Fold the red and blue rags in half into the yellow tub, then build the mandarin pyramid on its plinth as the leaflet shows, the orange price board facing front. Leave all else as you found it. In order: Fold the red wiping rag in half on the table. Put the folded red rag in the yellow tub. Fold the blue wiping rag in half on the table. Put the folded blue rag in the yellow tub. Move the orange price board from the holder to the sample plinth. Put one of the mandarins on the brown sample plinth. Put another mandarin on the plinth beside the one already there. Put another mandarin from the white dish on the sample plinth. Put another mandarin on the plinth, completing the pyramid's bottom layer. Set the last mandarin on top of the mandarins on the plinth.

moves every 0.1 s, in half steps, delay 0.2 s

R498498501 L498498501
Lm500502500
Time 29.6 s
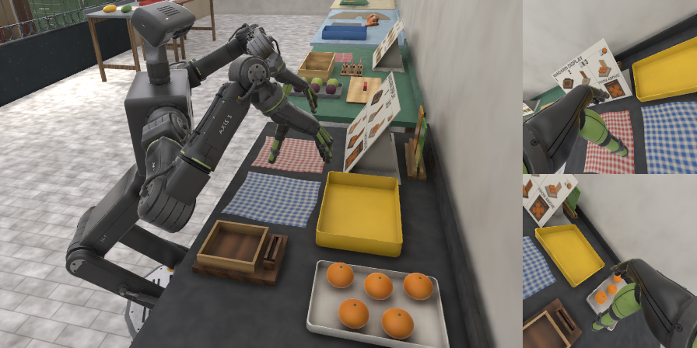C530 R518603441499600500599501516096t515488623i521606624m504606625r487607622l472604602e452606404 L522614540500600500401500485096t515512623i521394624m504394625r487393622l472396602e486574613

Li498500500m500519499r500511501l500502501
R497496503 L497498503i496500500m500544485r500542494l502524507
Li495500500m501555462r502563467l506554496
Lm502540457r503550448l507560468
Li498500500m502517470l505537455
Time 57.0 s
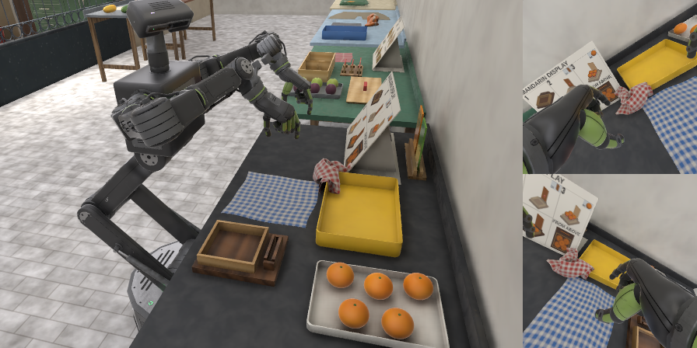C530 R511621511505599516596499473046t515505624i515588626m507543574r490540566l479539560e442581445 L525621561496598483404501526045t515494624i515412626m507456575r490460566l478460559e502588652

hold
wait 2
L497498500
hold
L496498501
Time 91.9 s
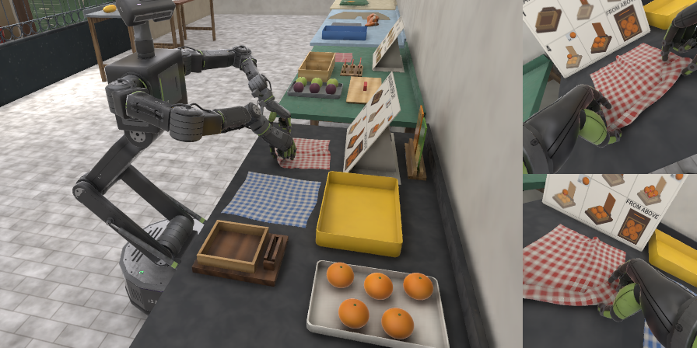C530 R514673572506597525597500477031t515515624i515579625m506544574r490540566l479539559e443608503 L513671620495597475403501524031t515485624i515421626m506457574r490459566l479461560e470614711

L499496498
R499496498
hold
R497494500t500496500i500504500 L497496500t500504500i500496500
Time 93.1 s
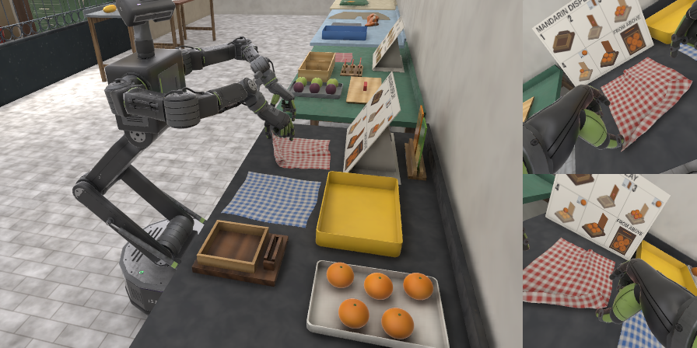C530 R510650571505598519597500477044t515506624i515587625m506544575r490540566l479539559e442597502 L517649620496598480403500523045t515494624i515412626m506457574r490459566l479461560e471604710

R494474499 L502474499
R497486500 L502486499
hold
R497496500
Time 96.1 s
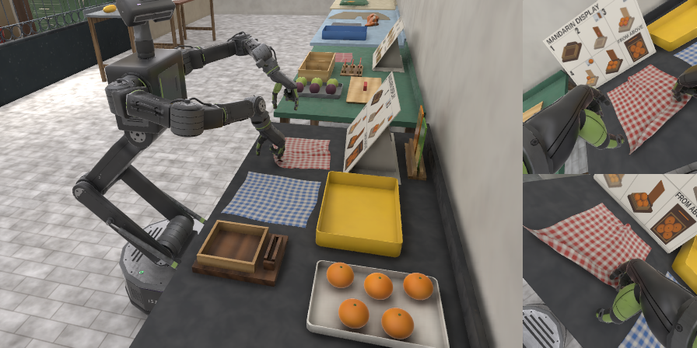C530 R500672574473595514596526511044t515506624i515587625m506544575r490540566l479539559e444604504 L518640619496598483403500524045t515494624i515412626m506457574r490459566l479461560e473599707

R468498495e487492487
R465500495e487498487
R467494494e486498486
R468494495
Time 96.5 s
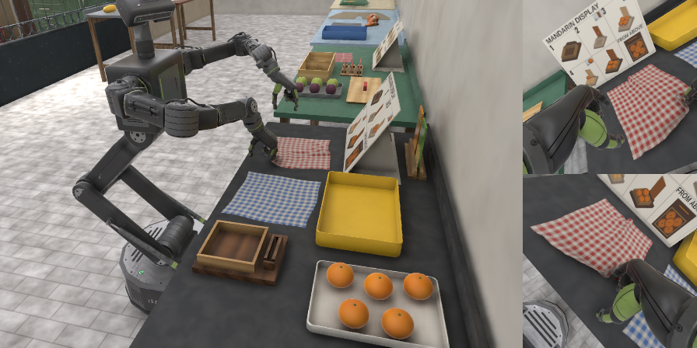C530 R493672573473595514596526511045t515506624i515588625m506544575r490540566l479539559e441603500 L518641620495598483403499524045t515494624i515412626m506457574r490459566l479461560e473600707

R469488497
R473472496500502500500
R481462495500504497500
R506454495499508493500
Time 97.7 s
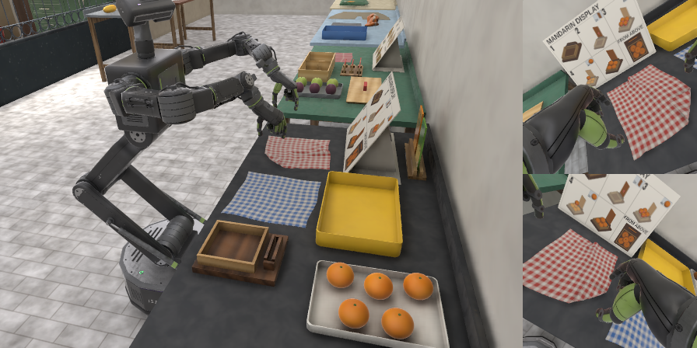C530 R504649570495598517599507486045t515506624i515587625m506544575r490540566l479539559e440593501 L518640619496598483403500524045t515494624i515412626m506457574r490459566l479461560e473599707

R507490499
hold
hold
hold
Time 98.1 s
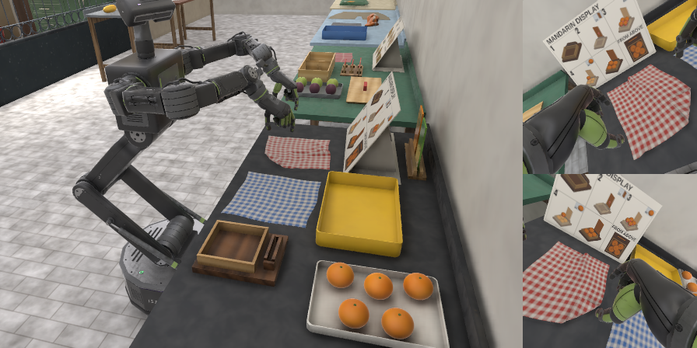C530 R511643569504599516597500477045t515506624i515587625m506544575r490540566l479539559e441591503 L518640619496598483403500524045t515494624i515412626m506457574r490459566l479461560e473599707

R506514498t500504500i500497500e504500505 L506516495502498499500t500497500i500501500
R516534495500498500500t500510500i500492500m500500498r500500499l500501499 L515536490502496499500t500492500i500507500m500500498r500500499l500500499
R526552491500496500500t500501500i500499500m500500499r499500500l500501500 L526558487500494500500t500497500i500502500m500500499r500501500l500501500
R534568488503494500500m500500501l500500501 L533572484500494500500t501491500i501509500m500500498r500500498l500500498
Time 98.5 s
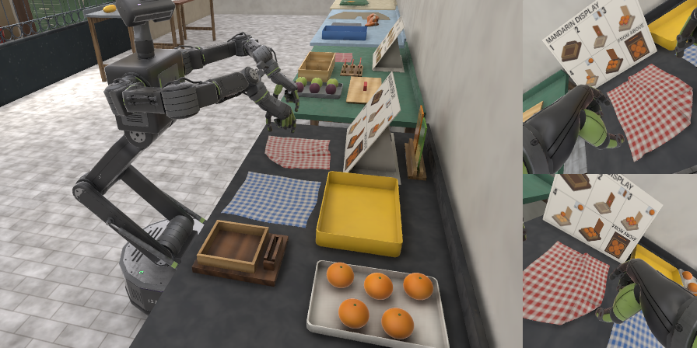C530 R512644569504599516597500477043t515507624i515587625m506544575r490540566l479539559e442591503 L519642619496598483403500523044t515494624i515412626m506457574r490459566l479461560e473599707

R537574488503492500500t500496500m500500501r500500501 L536580481500494500500t500503500i500498500m500500501r500500501l500500501e522530467
R535572489502492499500 L536578481500492500500
R526562491 L527566486
R516550495500498500500 L517552492502496499500
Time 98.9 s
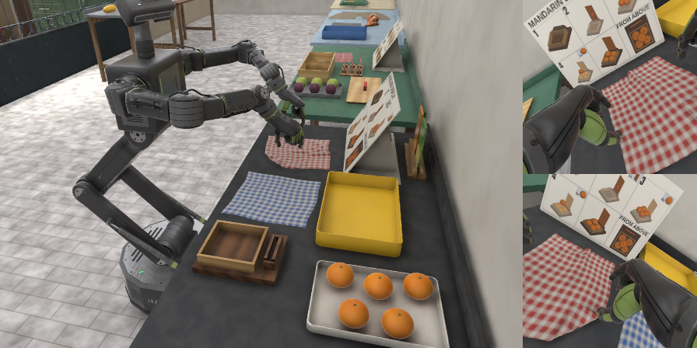C530 R520660567502598517598501482041t515508624i515585625m506544574r490540566l478539560e444599505 L528659615496598483402499518036t515488625i515418626m506457573r490460565l478461559e477606701

R507538497500498500500 L507536497
R503530497 L502526499
R500528500 L499522498
R498524501 L499520498
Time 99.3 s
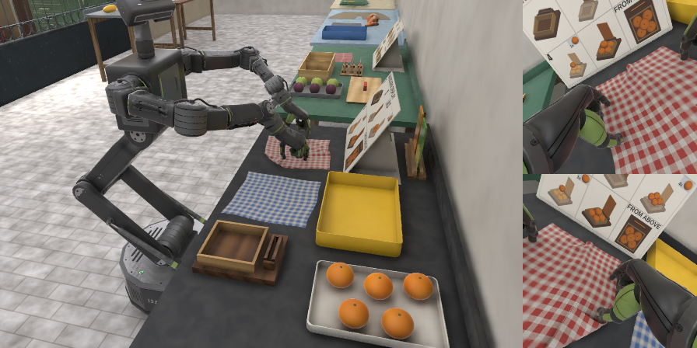C530 R524672566501598518599502484041t515508624i515585625m506544574r490540566l478539560e446606507 L531671614496599484401499515041t515492624i515415626m506456574r490460566l478461560e479612697

R497514500
R499502498 L496508501
Li500499500
hold
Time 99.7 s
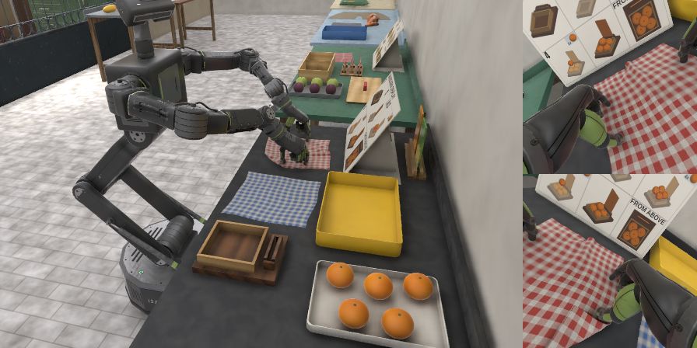C530 R524675566502598518599501484041t515508624i515586625m506544574r490540566l478539560e446608507 L531673613497599483401500515041t515492624i515415626m506456574r490460566l478461560e479614696

R499504498i499500500
R499506498
R499510498 Li500498500
Lt501501500
Ri500502500
hold
Rt501502501
Rt501506500i500496500 Lt501496500i500504500
R497508500t500505500i500495500 L497506500t500495500
R497504500 L497504500i500505500
Ri500495500 L497502500
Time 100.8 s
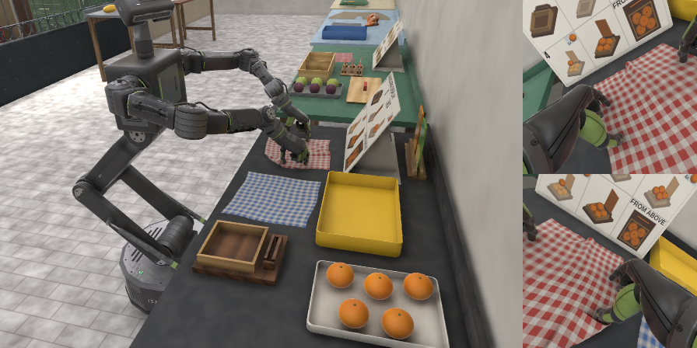C530 R524675566502598518599501484042t515507624i515584625m506544574r490540566l478539560e447609507 L531673613497599483401500515041t515491624i515415625m506456574r490460566l478461560e479614696

Rt500505500 Lt500495500i500505500
Ri500495500 Li500505500
Ri500496500r500500499l500500499 Li501504500l501500499
Rt501511500i501489500m500500497r500500497l501500498 Lt501490499i501511499m500500498r500500497l501500498
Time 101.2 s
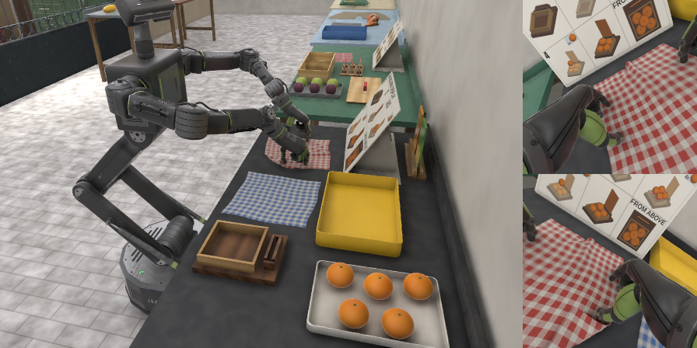C530 R524675566502598518599501484040t515508624i515583625m506544574r490540566l478539560e447608507 L532673613497599484401500515037t515489624i515417625m506456574r490460566l478461560e479614696

Rt501518499i501482498l501500497 Lt501483498i501518498m500500497l501500497
Rt501519498i501482497m500500497r500500497 Lt501482498i501518498m500500497r500500497
Rt501518497i502484497m500500497r500500497l501500497 L498502501t501484497i502516497m500500497r500500497l501500497
Rt501518497i501489498m500500497r500500497 Lt501487498i502512498m500500497r500500497
Rt501514498i501492499m500500497r500500497l501500498 Lt500490498i501510498m500500497r500500497l500500498
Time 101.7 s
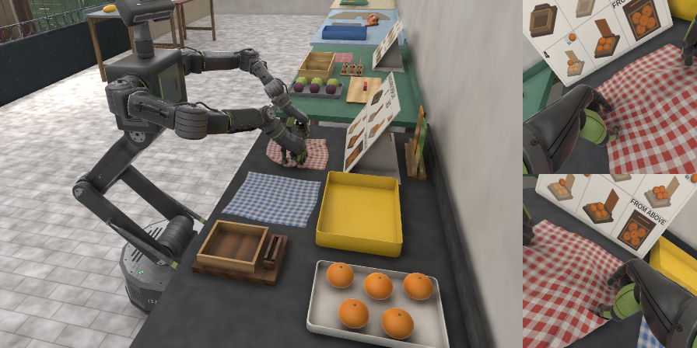C530 R524675566502598518599501484023t515517624i516568624m506544571r490540563l479539557e447608507 L531673613497599484401499515016t516475623i516432624m506456571r490460563l479461557e479614696

Rt500511498i500493499m500500497r500500497l500500498 Lt500492499i500507499m500500497r500500497l500500498
Rt500509498i501493498m500500497l500500498 Lt500493499i500506499m500500497l500500498
Rt500509498i501493498m500500497r500501497l500501498 Lt500494499i500505499m500500497r500499497l500499498
Rt500508498i501493498m500500497 Lt500493498i500506498m500500497l500499498
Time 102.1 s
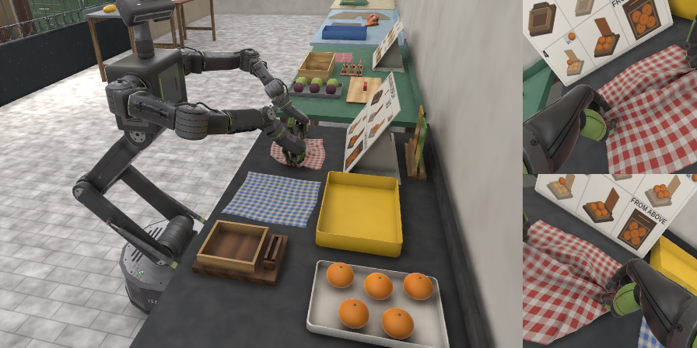C530 R524676566501598518599501484002t517534622i517557622m506544567r490540560l479539554e447609507 L531674614497599484401499515000t516462621i517445622m506456567r491460560l479461554e479614696

Rm500501498l500501499 Lt500492498i501507498m500499498r499499498
Rt500508498i501492498r499501499l500501499 Li501508498r499499499l500499499
Rt500509498m500501499 Lt501492498m500499499
Ri501491497r500501499l500501499 Lt501491497i502509497r500498499l500499499
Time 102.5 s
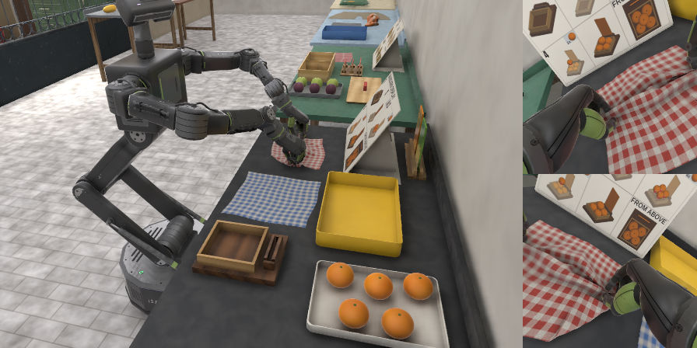C530 R524676566502598518599501484000t517536622i517555622m506544563r490541557l479540552e447609507 L531673614497599484401499515000t516460622i517446623m507456564r490459557l479460552e479614696

Rt500511497i501490497r500502499 Lt501490497i502510497
hold
Li501510496
Rt500512496i501489496 Lt500488496i501511496
hold
R496504498i502489496 L497502500t501488496
Rt501513496
Lt501487495i502512495
Ri502488496
hold
Rt500514495
Ri501487495
R496502498 L497500500
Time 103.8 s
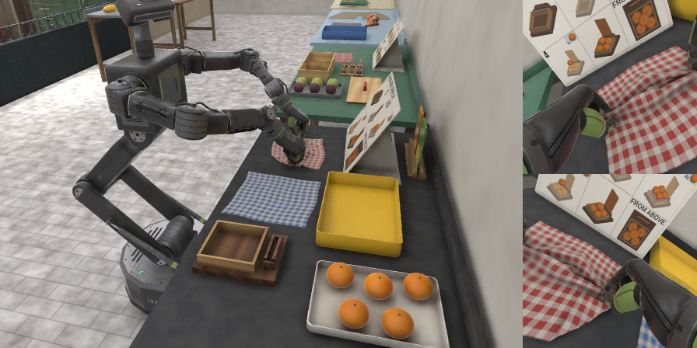C530 R524675566502598518599501484000t517537623i517553624m506545563r490543556l478542551e446608507 L531673613497599484401499515000t516460623i517446624m507455563r490457556l478459551e479614696

R496490498 L497488500
R496474498t501515495 L499472498
R497458500t501512496i502490496 L499456498e501476502
R496446501t500507498i501494498 L497446500e499470506
R496430501t500505499i501496499 L497432500e501468502
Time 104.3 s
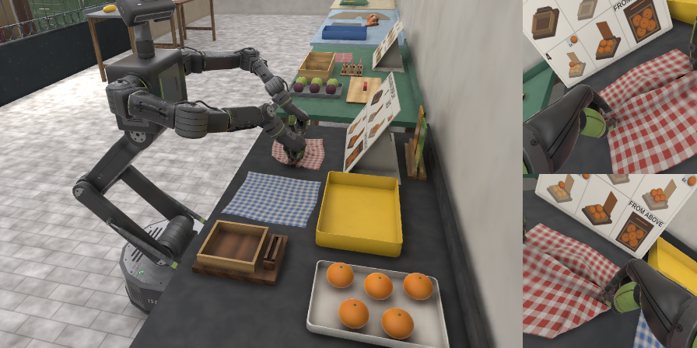C530 R524672566502598518599501484000t516537623i517553624m506545563r490543556l478542551e446607507 L532670613496599484401499515000t516460623i517446624m507455563r490457556l478459551e479613696

R496412501499502498500e500480500 L502418499500502500500e500464500
R496404501t500506498i501495498m500500501e494452499 L502410499e498462501
R496402501i501494498e494436505 L500406497500502500500e502460499
R495400504500502500500t500508498i501492498e494446505 L499406498e499460496
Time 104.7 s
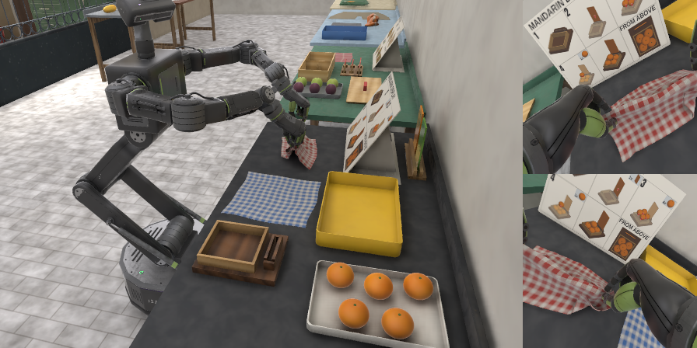C530 R524656566502598517599501483000t516537624i517554625m506545563r490543556l478542551e445601506 L532654613497599484401499516000t516460623i517446624m507455563r490457556l478459551e479605697

R494402502t500506498i500494498e495454507 L499406498500502500500e498460491
R496406501500502500500 L500410497
R496416501t500507498i501494498 L500418497499502498500
R497434500 L500436497
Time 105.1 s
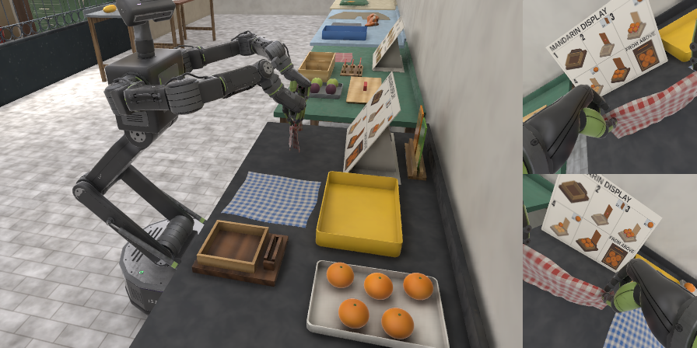C530 R523635567503599517598500482000t515537624i516553625m507545563r490543556l478542551e444589507 L532634613497599483402500517000t516460623i517446624m507455563r490457556l478459551e479596697

R497454500 L500456500
R497476500r500500501 L499478498
Rl500500501 L497492500
R498498501502502499500
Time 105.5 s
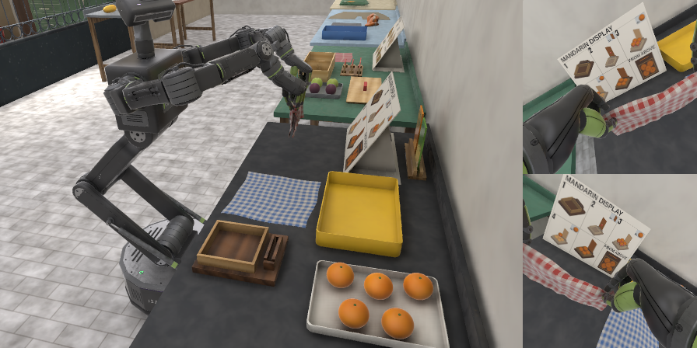C530 R523622567503598517598500481000t515537624i517553625m507545564r490543556l478542551e443582508 L532622613497598483402500518000t516460623i517446624m507455563r490457556l478459551e479591695

hold
hold
hold
hold
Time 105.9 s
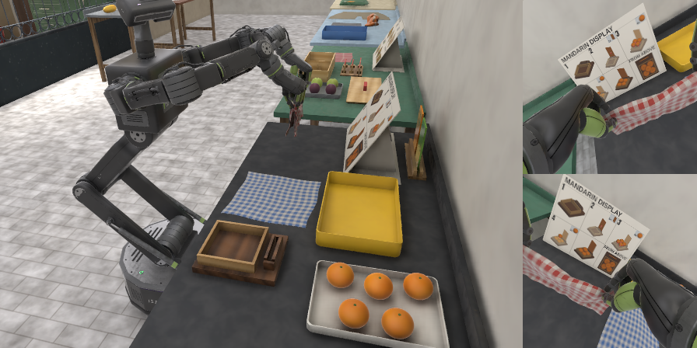C530 R523622567503598518598500480000t515537624i517554625m507545564r490543557l478542552e443582508 L532622613497598483402500518000t516460623i517446624m507455563r490457556l478459551e479591695

hold
hold
hold
hold
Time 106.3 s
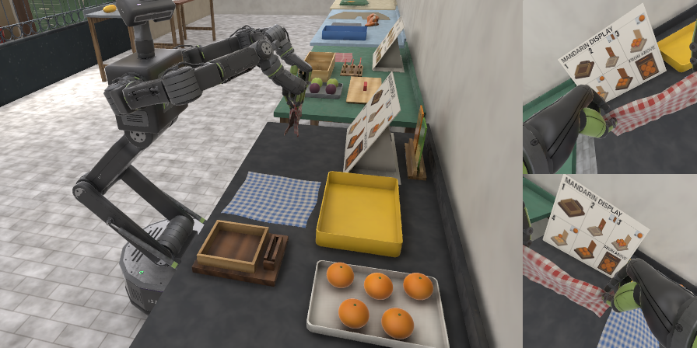C530 R523622567503598518598500480000t515537624i517554625m507545564r490543557l478542552e443582508 L532622613497598483402500518000t516460623i517446624m507455563r490457556l478459551e479591695

B501499500
B505493498
B511483496
B518473493
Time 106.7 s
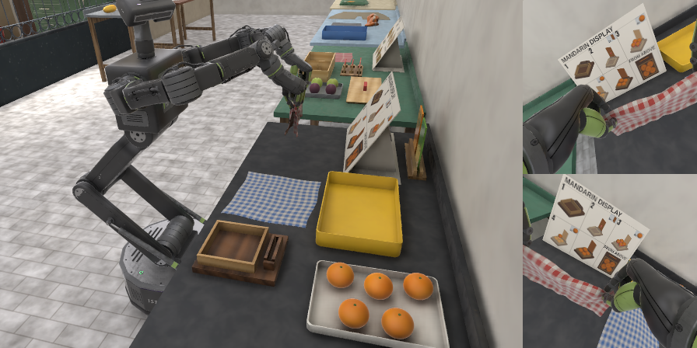C530 R523622567503598517598500480000t515537624i517554625m507545564r490543557l478542552e443582508 L532622613497598483402500518000t515460623i517446624m507455563r490457556l478459551e479591695

B524464490
B529456488
B533451487
B535448487
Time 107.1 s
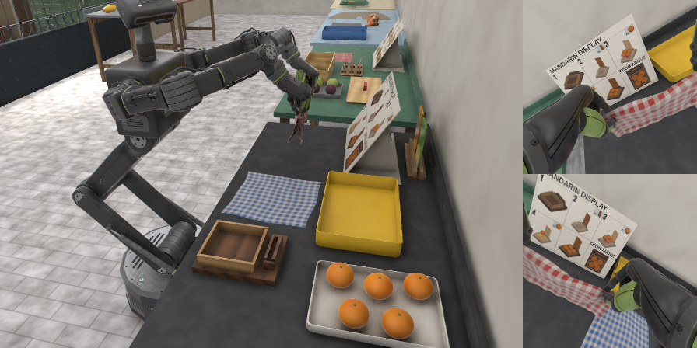C530 R528622548504598517598500478000t515537624i517553625m507545564r490543557l478542552e445582494 L538622594497598483402500521000t515460623i517446624m507455563r490457556l478459551e485591680

B534448487
B533450487
B531454487
B527460489
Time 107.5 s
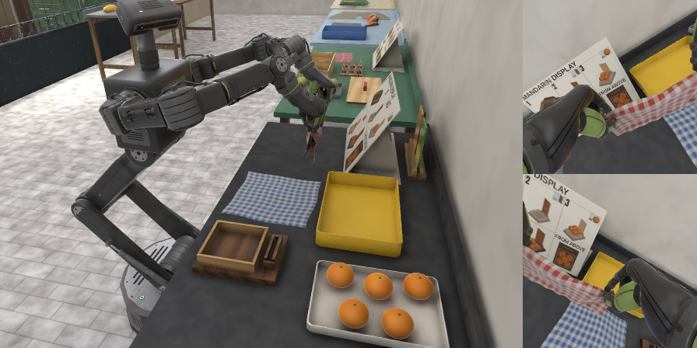C530 R535622517504598517597500474000t515537624i517554625m507545564r490543557l478542552e450582467 L546622562496599483403500525000t515460623i517446624m507455563r490457556l478459551e497591651

B522468492
R497496505 L498498507500500500500 B516477494
B508487496
hold
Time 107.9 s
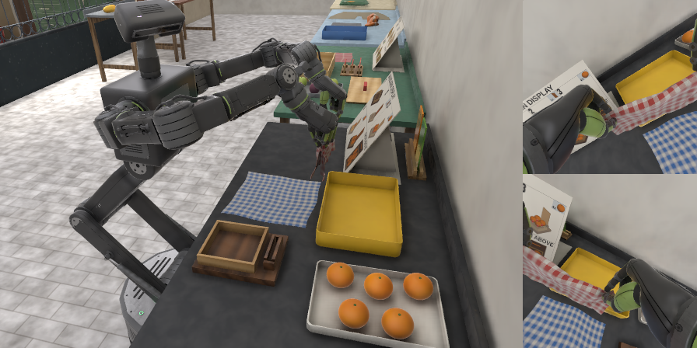C530 R538622493505598518596500471000t515537624i517553625m507545564r490543557l478542552e452582445 L551622537495599484404500528000t515460623i517446624m507455563r490457556l478459551e505591627

hold
L498496504
hold
R502502493500500500500
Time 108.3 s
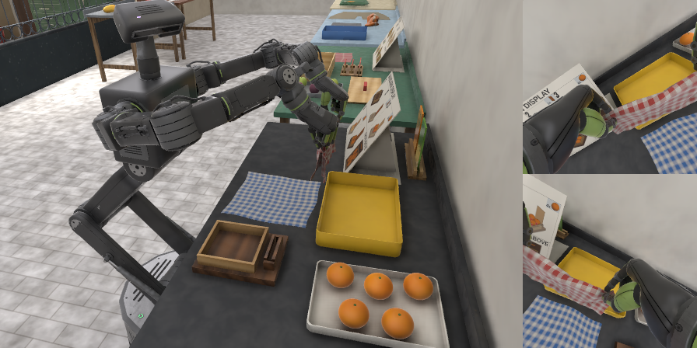C530 R538621491505598517596500471000t515537624i517553625m507545564r490543557l478542552e452582440 L551621536495599483404500528000t515460623i517446624m507455563r490457556l478459551e507591623

hold
hold
hold
hold
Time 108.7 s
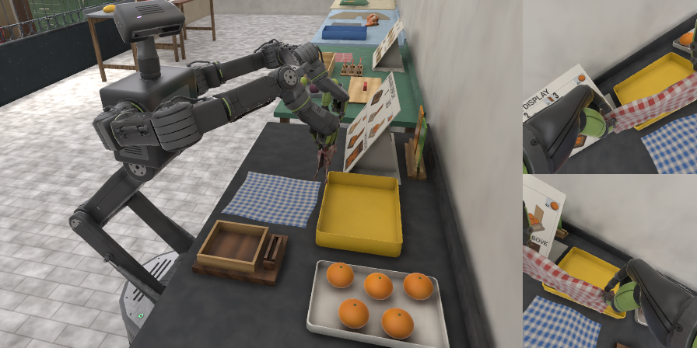C530 R539622491505598517596500471000t515537624i517553625m507545564r490543557l478542552e452582441 L552622535495599484404500528000t515460623i517446624m507455563r490457556l478459551e507591623

R497498500
hold
hold
hold
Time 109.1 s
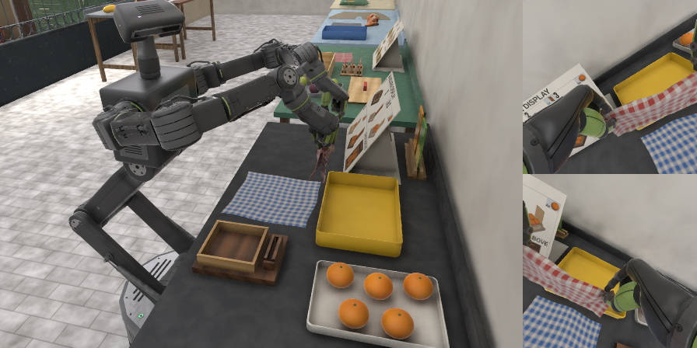C530 R539622491505598517596500471000t515537624i517553625m507545564r490543557l478542552e452582441 L552622536495599484404500528000t515460623i517446624m507455563r490457556l478459551e507591623

hold
hold
hold
hold
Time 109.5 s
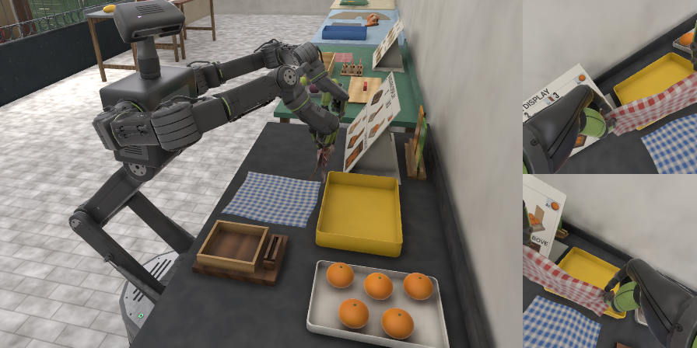C530 R539622491505598517596500471000t515537624i517553625m507545564r490543557l478542552e452582441 L552622536495599484404500528000t515460623i517446624m507455563r490457556l478459551e507591623

hold
hold
hold
hold
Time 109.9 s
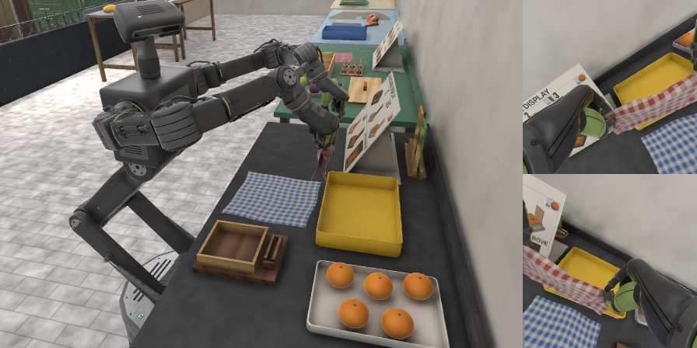C530 R539622491505598517596500471000t515537624i517553625m507545564r490543557l478542552e452582441 L552622536495599484404500528000t515460623i517446624m507455563r490457556l478459551e507591623

hold
hold
hold
hold
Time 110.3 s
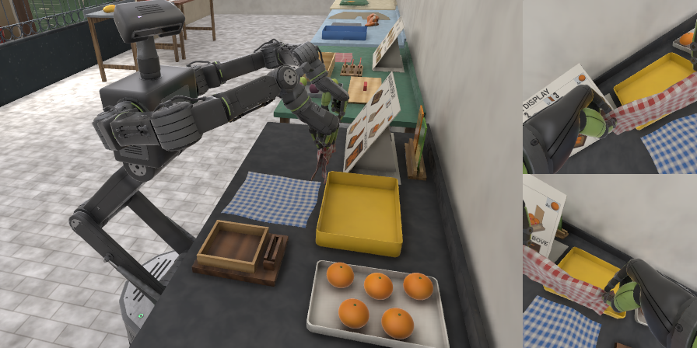C530 R539622491505598517596500471000t515537624i517553625m507545564r490543557l478542552e452582441 L552622536495599484404500528000t515460623i517446624m507455563r490457556l478459551e507591623

hold
hold
hold
hold
R513500487499500496500 L511500488498500494500
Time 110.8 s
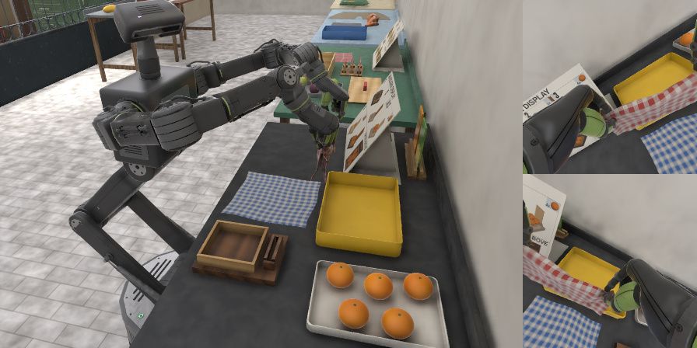C530 R539622491505598517596500471000t515537624i517553625m507545564r490543557l478542552e452582441 L552622536495599484404500528000t515460623i517446624m507455563r490457556l478459551e507591623

R531502472497498490500 L527504473496500485500
R549508455496498483500 L544508456495498478500
R561510445494498477500 L558512445493496472500
R569510439493498475500t501508498i501492497 L565512440490498469500
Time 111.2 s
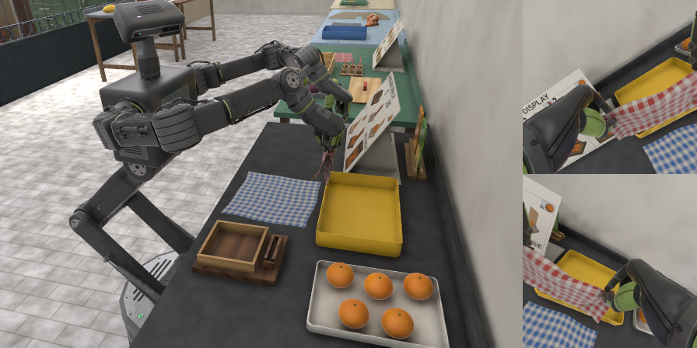C530 R544622487510598515596494472000t515537624i517554625m507545564r490543557l478542552e453583440 L557622532502598482404507528000t515460623i517446624m507455563r490457556l478459551e508591621

R572510436493496475500t501510497i502491496r500500499l500500499 L565512440492498468500e512518452
R572510436491496474500t501511496i502489495m500500499 L565512440491498466500e512516444
R571512438493498472500t501513496i502487495 L566512439491498466500
R571516438494498474500t501515495i502485494 L566518439489498468500
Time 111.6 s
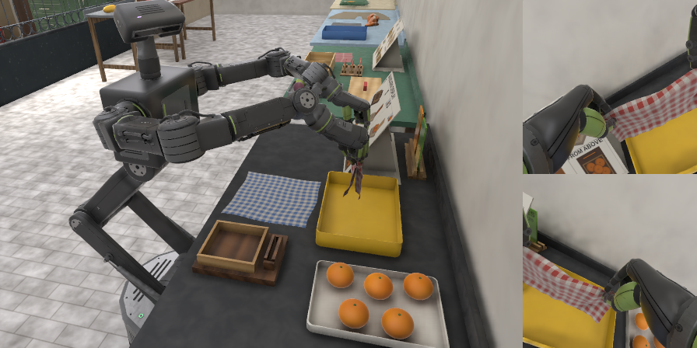C530 R560625473527596511594476475000t515538624i517554625m507545564r490543557l478542551e454589440 L572625518524594477408530525000t515460623i517446624m507455563r490457556l478459551e511595610

R569524442494498477500t502516494i503484493 L564526443490498469500
R556548457496498485500 L551550458495498481500
R537570475 L534572478497498493500
R509570492499500498500 L506572495498498501500e498540481
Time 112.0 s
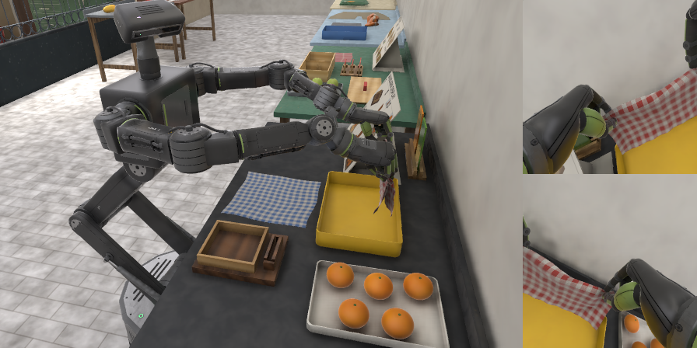C530 R577631460542590508589460478000t515538624i517553625m507545563r490543556l478542551e458597443 L588631505544585472416550521000t515460623i517446624m507455563r490457556l478459551e513602597

R484558505500500503500 L484558505501500504500e500524497
R466544509t501514495i501486494 L468544511501500507500e500514513
R459542513501502504500t500508497i500491497 L458542511502500509500
R456536512501502504500t500507498i500493498 L458536511502500509500
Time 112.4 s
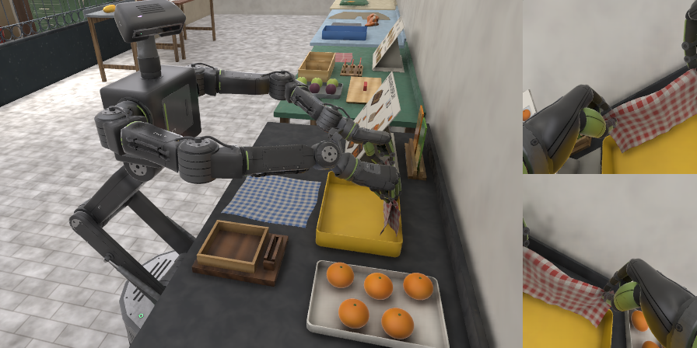C530 R577646459542591508589461479000t516538624i518553625m507545563r490543556l478542551e460605444 L588646504543586472415549521000t515460623i517446624m507455563r490457556l478459551e513610592

R456540512501500504500 L458538511502500509500
R458540511501498504500 L458536511502500509500
R458538511502498506500m500500501 L458536511503500510500
R458536511i501492497 L458536511503500510500
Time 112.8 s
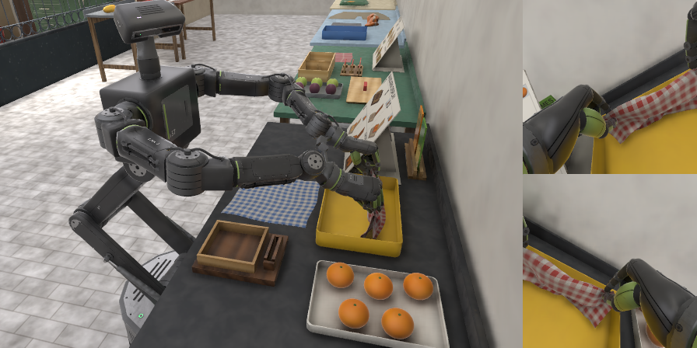C530 R568655461539592508590463478000t515538624i516553625m507545563r490543556l478542551e455609438 L579655506537589473412543521000t515460623i517446624m507455563r490457556l478459551e513614597

R456538512501500504500 L458538511502500509500
R456538512501500504500 L458536511502500509500e497510513
R458536511501500504500l500500501 L459534510502500509500
R464530509501500504500t501503499i501498499m500500502r500499502l501500501 L465532511502500509500t501494498i501506498m500500502r500501502l500501501
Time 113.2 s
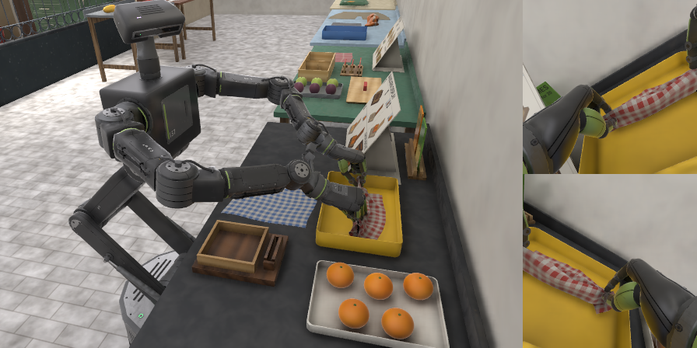C530 R559663463536593509591466478000t515538624i516553625m507545563r490543556l478542551e450613433 L569663508531592474410536522000t515460623i517446624m507455563r490457556l478459551e512617600

R471526508501500504500t500495500i499507500m500499503r500498506l501499503 L471526508502500506500t500505500i499494500m500500505r500501504l501502505
R484512505t500489500i499514500m500499505r500498508l501498507 L484512505501500504500t500513501i499487501m500502508r500503507l501503506
Rt500488500i499514500m500499508 Lt500514502i499485502m500501508r500502507l501501506
R498498501t500492500i499509500r500500504 Li499491501r500501505l500500504
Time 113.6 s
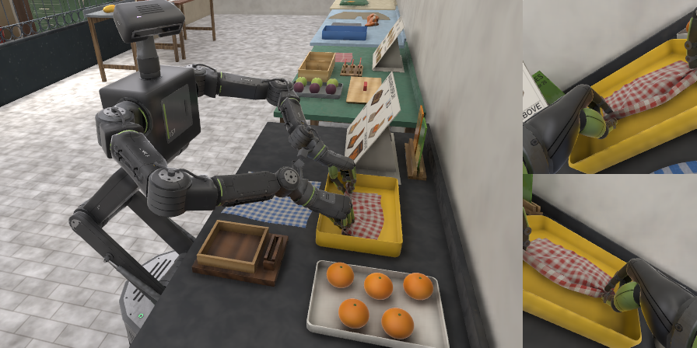C530 R551670465534594510592469477000t515536624i516556625m507544566r490541560l478541553e445617430 L562670510526594476408531522000t515462623i516444624m507456566r490458559l479460554e512620603

Rt500497500m500500505l500500502 L498496501t499504501
Lt500502500m500500502r500500502
Ll500500501
R498492501 L498494501
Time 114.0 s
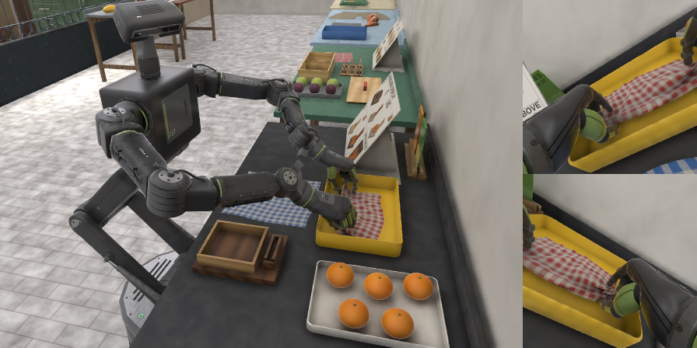C530 R551670465534594510592469478015t515526624i515568625m507543574r490540566l479539559e445617430 L562670510525594476407531523014t515474625i515432625m507456573r490460565l479461559e511620603

R500472503 L498474501t500501500
R500450503 L500448500
R498422501 L500422500e505456503
R493406503501500502500t500493500i500507500 L497406505501500502500t500508500i500492500e505444509
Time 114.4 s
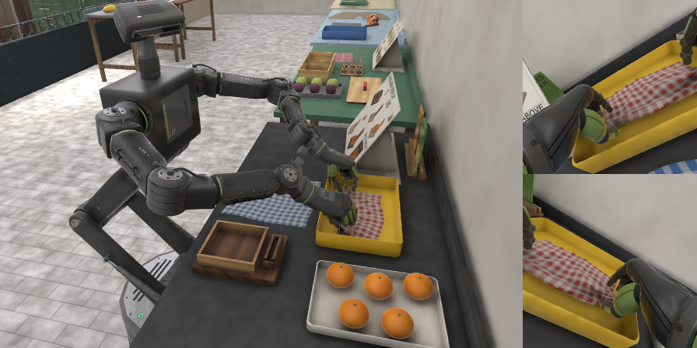C530 R552666465534594510592469478015t515526624i515568625m507544574r490541566l478539559e445616430 L562667510525594476407531523015t515475624i515432625m507457574r490460566l478461560e512619603

R471404515502502506500t500481500i500519500 L477404516502502506500t500519500i500480500e503444516
R450416527503504510500t500482500e484446490 L456414525502502509500
R433430539503504513500e481452489 L440430533504504512500i500489500
R420446544504504515500e480458491 L429446539504504515500
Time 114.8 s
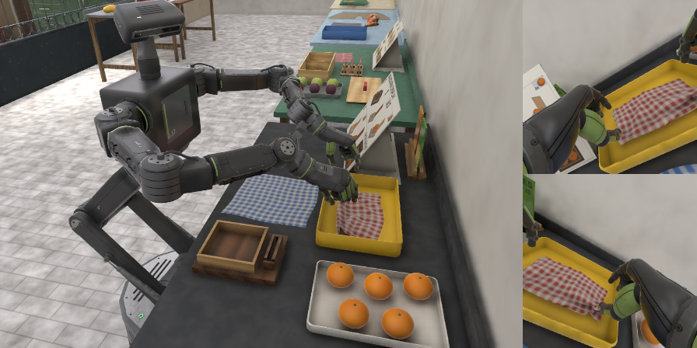C530 R548647467531594511593472476033t515514625i515581626m507544574r490541566l478539559e444606428 L559647512522595476407528524034t515487625i515419625m507457574r490460566l479461560e512608606

R416454545504504517500 L423450542505504516500
R416454545504504517500t500499500 L423452542505506516500
R417452547505504516500 L426450542505506516500
R417452547505504516500 L426452542505504516500
